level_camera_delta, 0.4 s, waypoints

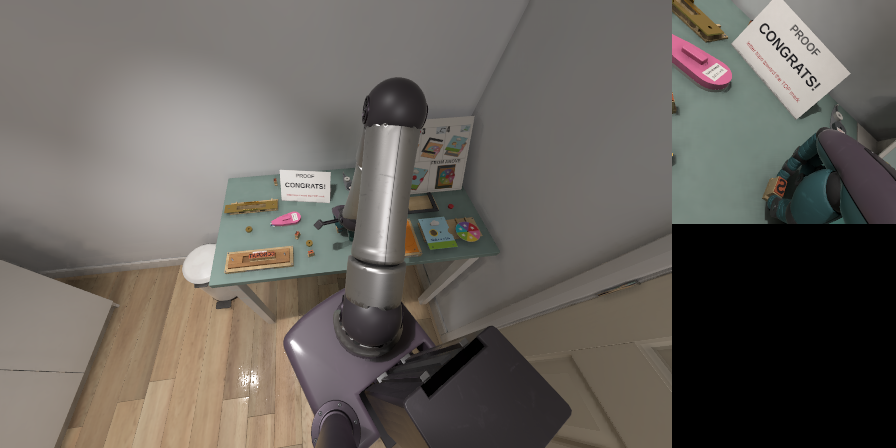R 10 768 506, 0 100 0, -24 0 97, 8, tips 15 30 125, 15 62 126, 6 43 74, -10 41 66, -21 39 59. Base. Head -32 56. Camera 794, 0 83 56, 100 0 0

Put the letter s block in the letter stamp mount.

R501494500500500500492t502512496i502489496m500500497r500500497l500500497 B500500500
